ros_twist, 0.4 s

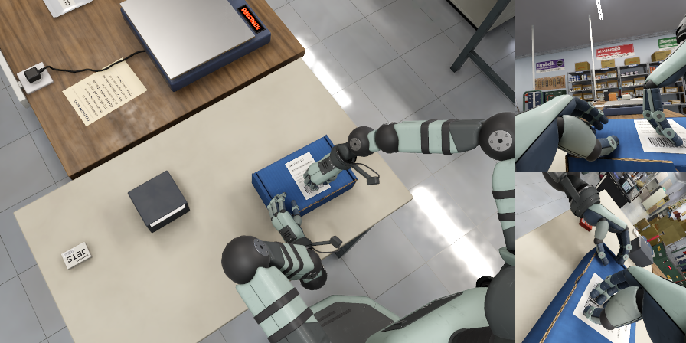R 500 -27 86, 0 -10 -100, 13 99 -9, 13, tips 13 26 104, 18 52 106, 3 53 105, -10 54 102. L 497 72 88, 75 -48 -46, -66 -52 -54, 22, tips 15 -23 104, 18 -58 105, 4 -58 105, -11 -58 102. Base. Camera 215 337 1210, 32 -19 -93, -45 -89 3

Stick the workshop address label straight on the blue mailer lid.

right_twist: {linear: {x: -0.035, y: -0.001, z: 0.000}, angular: {x: 0.00, y: 0.00, z: 0.00}}
right_gripper: {position: 0.016}
right_thumb: {thumb_x: 0.000, thumb_y: 0.000, thumb_z: 0.000}
right_index: {index_x: -0.003, index_y: 0.002, index_z: 0.000}
right_middle: {middle_x: 0.000, middle_y: 0.000, middle_z: 0.000}
right_ring: {ring_x: 0.000, ring_y: 0.000, ring_z: 0.000}
left_twist: {linear: {x: 0.000, y: -0.001, z: 0.000}, angular: {x: 0.00, y: 0.00, z: 0.00}}
left_gripper: {position: 0.030}
left_thumb: {thumb_x: -0.008, thumb_y: 0.006, thumb_z: 0.002}
left_index: {index_x: 0.000, index_y: 0.000, index_z: 0.000}
left_middle: {middle_x: 0.000, middle_y: 0.000, middle_z: 0.000}
left_ring: {ring_x: 0.000, ring_y: 0.000, ring_z: 0.000}
cmd_vel: {linear: {x: 0.000, y: 0.000}, angular: {z: 0.000}}
